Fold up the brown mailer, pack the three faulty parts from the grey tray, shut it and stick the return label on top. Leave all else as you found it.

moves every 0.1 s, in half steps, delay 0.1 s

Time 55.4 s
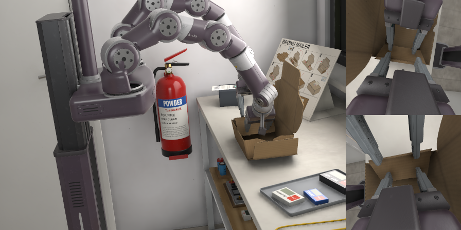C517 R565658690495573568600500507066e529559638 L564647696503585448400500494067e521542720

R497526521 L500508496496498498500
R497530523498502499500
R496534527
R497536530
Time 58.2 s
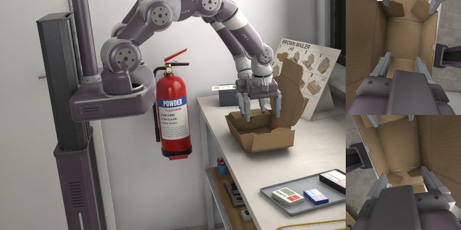C517 R568641665499600509599500511094e524533642 L565646698503585448400501495067e521542722

R504512464 L498500499500500500500
hold
hold
hold
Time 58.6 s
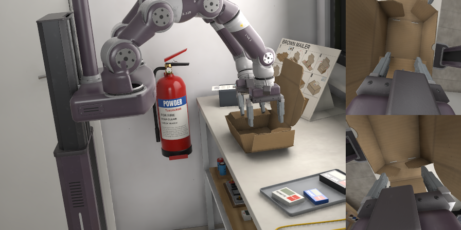C517 R569643659500600500599500511094e525534641 L565646698503585448400500495067e521542722

hold
hold
R495498497
hold
hold
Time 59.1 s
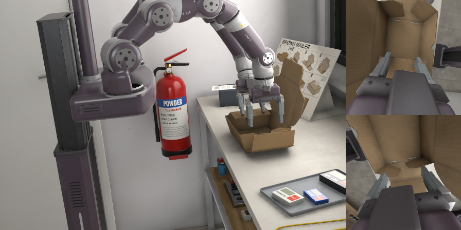C517 R569643659500600500599500511094e524534641 L565646698503585448400500495067e521542722

hold
R498512495500486500500
R500522491500472500500
R499524493500478500500
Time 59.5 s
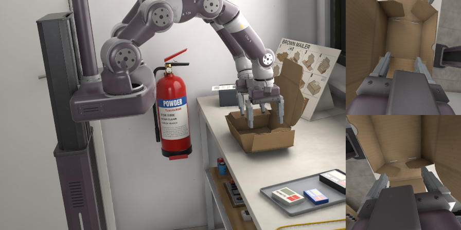C517 R569645658500600500598500518094e525535641 L565646698503585448400501495067e521542722

R499516497500492500494
R498512499
R497506501501504498494
R496504500501506498500
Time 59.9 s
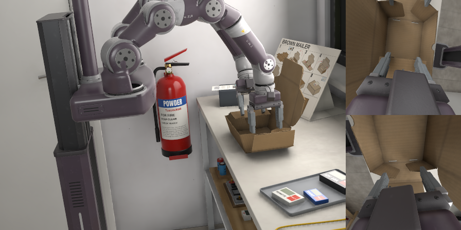C517 R569648658500600500597500524082e526538641 L565646698503585448400500495067e521542722

R493506501500508500491
R492508503499512502500
R494510504499514502490
R492514503499512502500
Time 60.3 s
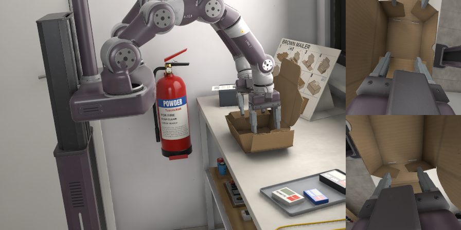C517 R568649659501600500598499517063e526538642 L565646698503585448400501495067e521542722

R492514503499510502500
R493518501501508503500
R492522498501504503500
R492524498
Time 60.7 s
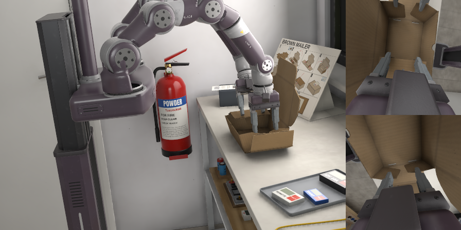C517 R569649659501600500599499512062e526539642 L565646698503585448400501495067e521542722

R492528498
hold
hold
R492528498501504503494
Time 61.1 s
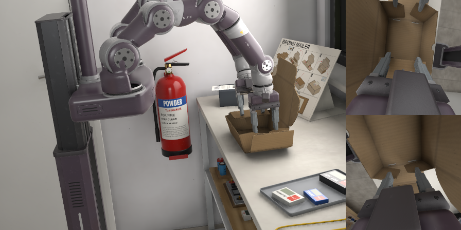C517 R569649659502600500599498512061e526539643 L564646698503585448400501495067e521542722

R491526500501508503486
R491526500500512504500
R493520501501512503494
R491522500501512503500
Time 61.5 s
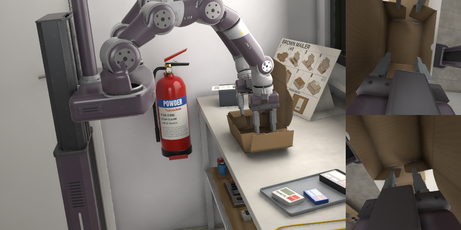C517 R568650660501600499600499507038e526539643 L565646698503585448400501495067e521542722

R493518501501512503500 L499498497
hold
hold
R492518498
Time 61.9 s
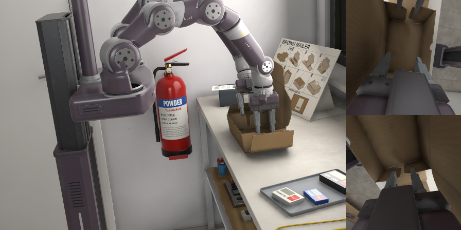C517 R569650660501600500600499501039e526540643 L565646698503585448400501495067e521542722

hold
L499492502
L495464515504498500500
R494520499501502503495 L490434533508498502500
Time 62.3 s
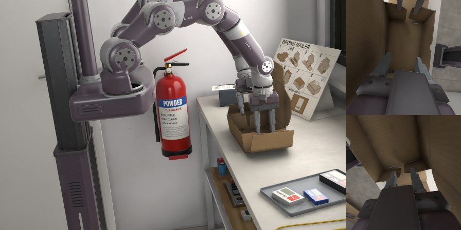C517 R568650660501600500600499501038e526540643 L564645698503585448400501495067e521542722

R496520500 L490424553510498503500
L489432568510498503500
L490450580510498503500
R496518498 L490466589510498503500
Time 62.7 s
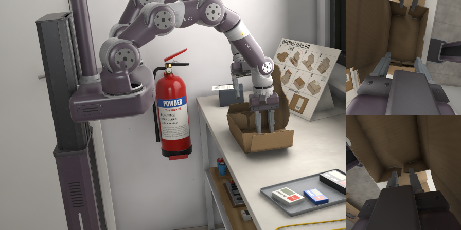C517 R568651660501600500600499500032e526541643 L562630710504589454400500493067e515529725

L491486596511498501500
L491502596510498503500
L491512596512496504500
L492514589512496504500
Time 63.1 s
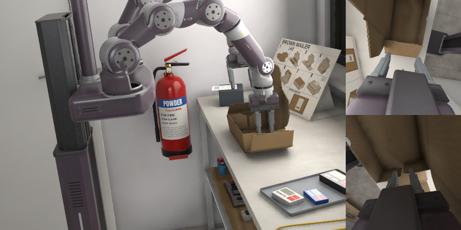C517 R568651660501600500600499500032e526541643 L561628729503591460400500492067e512527734

L494510557508498502500
L498504521
hold
hold
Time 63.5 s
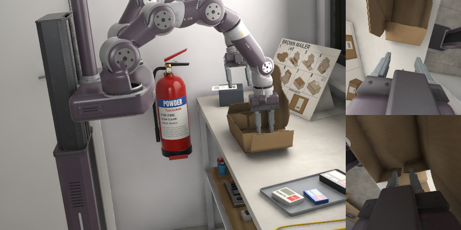C517 R568651660501600500600499500032e526541643 L559630739503593463400499490067e512529739

hold
hold
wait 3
R498518499499500502505 L503534477487500498500
L505570453475500497500
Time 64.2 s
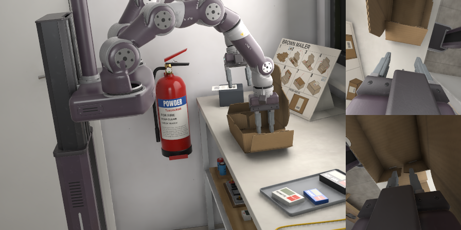C517 R568651660501600500600499500032e526541643 L560630739503593463400500490067e512529739

L505590445469500496500
L506584447470500497500
R499520497502500501500 L505562458481500497500
L503536470
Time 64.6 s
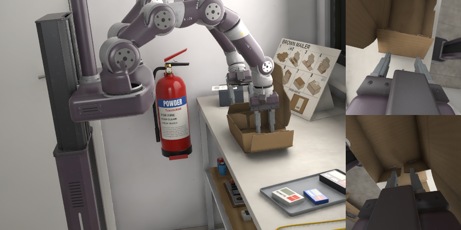C517 R569651661501600499600499500035e526541643 L560648728504583445400499491067e517545742

L502514479
L503502481
L505494476504498500500
L504492469508500502500
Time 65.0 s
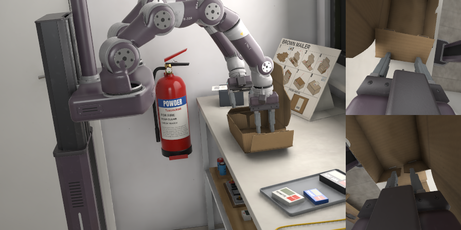C517 R569650661501600500600499500036e526541643 L561650725505583444400500490067e518548740

L505490462511500501500
L505494462513500502500
L505496462513500502500
L506500465511500501500
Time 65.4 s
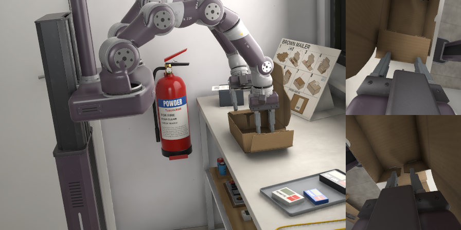C517 R569650661502600500600498500036e526541643 L561647718505587451400500490067e519543734

L504502473509500500500
L503506479511500501500
L503510486515500501500
L504514493520500501500
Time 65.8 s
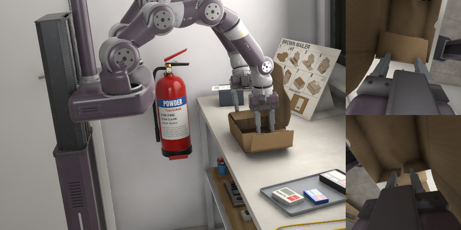C517 R569650661501600500600499500036e526541643 L562647713504591458401500490067e519540729

L502520496521500502500
L502522496519502503500
L502520496513502502500
hold
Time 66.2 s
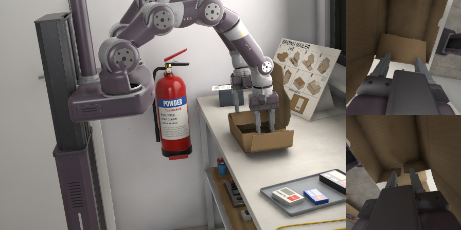C517 R569650661502600500600498500036e526541643 L562648713502596471401499490067e520537724

hold
hold
L503518495
L502518492
L502518492
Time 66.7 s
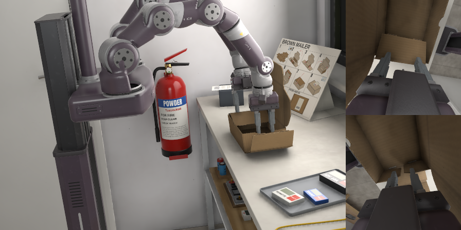C517 R569650661502600500600498500036e526541643 L562648713502596472401499490067e520537723

L502518492
L501518494
hold
hold
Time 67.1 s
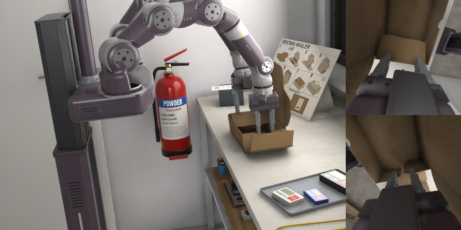C517 R569650661502600500600498500036e526541643 L562648712502596472401499490067e520537722

L500518496
L501518494
L501518494
hold
hold
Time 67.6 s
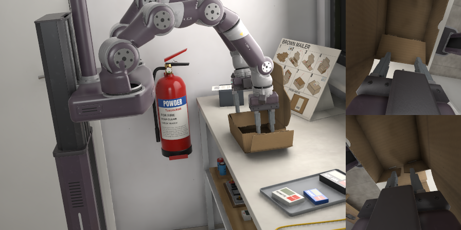C517 R569650661502600500600498500036e526541643 L562648711502596472401499490067e520537722

L500518496
L501518494
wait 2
R496478509507500504500
R494440526516498503516 L501520494498500499500
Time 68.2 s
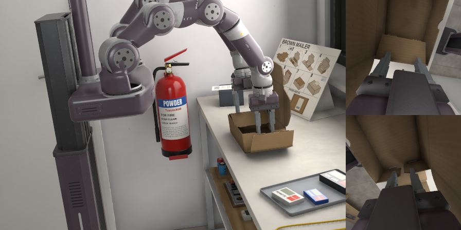C517 R568650661501600500600499500036e526541643 L562648711502596473401499490067e520537721

R494436562534496503500
R489460595549494504524
R488480610558492504500
R490486615562492501500
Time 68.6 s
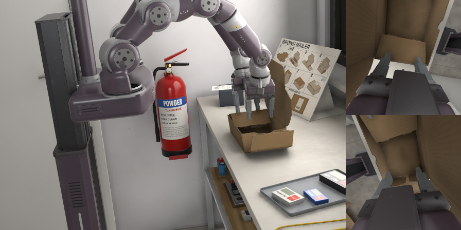C517 R566640675498597526600501503066e524534642 L562648711502596472400499490067e520537721

R491498614562492501500
R492514607559492502500
R494550580547494501500
R497580552530498499500
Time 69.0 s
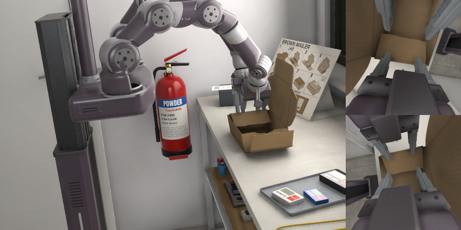C517 R563642698494579561600501509066e525542643 L562648711502596472400499490067e520537721

R499576533513500500500 L500518496489500499500
R499554524 L500514496481500497500
R499534520 L500512496475500497500
R499524515 L499512497475500497500
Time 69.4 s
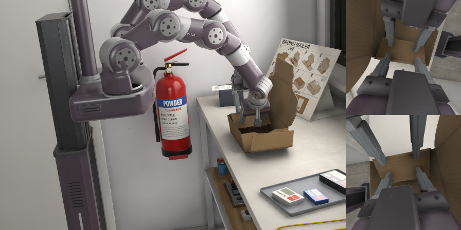C517 R563656704493573568599500510066e527559646 L562647711503593464400499490067e519538724

R500518513 L498512499477498497500
R499516511 L496512498481498497500
hold
R498506504
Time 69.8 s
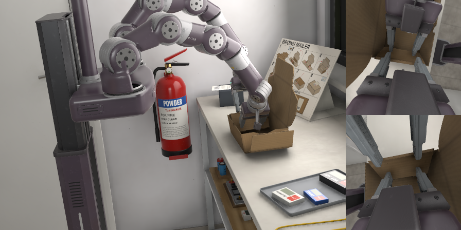C517 R563659707493573568600501510066e527564647 L562647711505587450400500490067e519541729

L497514496500500500500
hold
hold
hold
